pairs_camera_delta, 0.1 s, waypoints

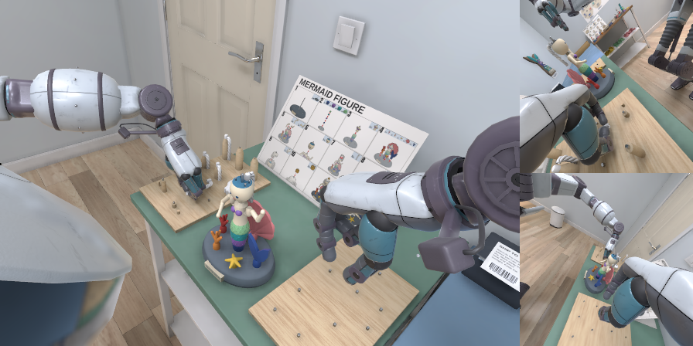R 107 115 422, -7 79 60, -52 -55 66, 7, tips 21 39 153, 24 78 155, 9 54 93. L -185 56 871, 9 77 64, -65 -44 62, 0, tips 24 -46 132, 27 -71 135, 9 -54 81. Camera 609, 8 -79 -60

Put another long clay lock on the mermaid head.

R: position x=-1 y=+0 z=+0 rotation rx=+0.2 ry=-0.2 rz=+0.1 grip=-1 thumb thumb_x=+1 thumb_y=+0 thumb_z=+0 index index_x=+0 index_y=+0 index_z=+0 middle middle_x=+0 middle_y=+0 middle_z=-2 | L: position x=+0 y=-3 z=-2 rotation rx=+0.0 ry=+0.2 rz=-0.1 thumb thumb_x=+0 thumb_y=-2 thumb_z=-1 index index_x=+0 index_y=+2 index_z=-1 middle middle_x=+0 middle_y=+0 middle_z=+0
